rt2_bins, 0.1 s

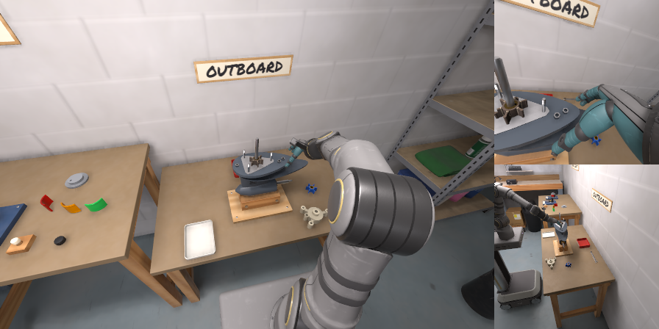R 518 -124 322, 25 43 -87, 86 -51 0, 81, tips 13 -8 104, 18 86 105, 3 86 105. Base. Head -12 44. Camera 20 141 805, 70 -15 -69, -21 -98 0

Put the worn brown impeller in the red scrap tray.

0 134 142 132 127 129 131 0 128 128 128 128 128 128 128 128 128 128 128 128 128 128
